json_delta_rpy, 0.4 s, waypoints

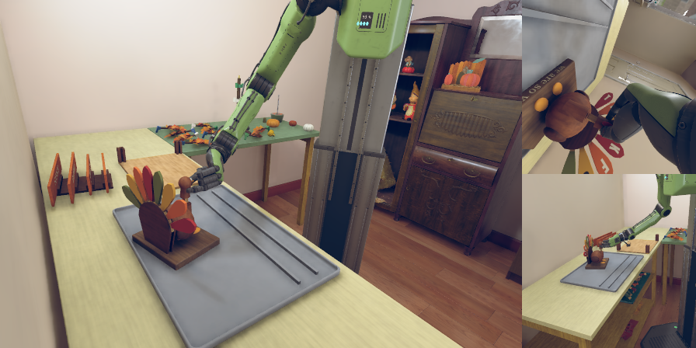R 434 -391 157, 82 -52 -24, 53 85 -2, 5, tips 16 33 124, 15 62 125, 7 45 63, -10 43 56. Base. Camera 1069 -13 495, -89 -25 -37, -30 95 6

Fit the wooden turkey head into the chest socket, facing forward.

{"arm": {"position": {"x": -0.5, "y": 0.3, "z": -4.7}, "rotation": {"roll": -1.0, "pitch": -0.5, "yaw": 0.0}, "grip": 0.00, "thumb": {"thumb_x": 0.6, "thumb_y": 13.2, "thumb_z": -4.2}, "index": {"index_x": 2.2, "index_y": -14.8, "index_z": -5.1}, "middle": {"middle_x": -0.1, "middle_y": -0.2, "middle_z": 0.6}, "ring": {"ring_x": 0.0, "ring_y": -0.7, "ring_z": 0.6}}}
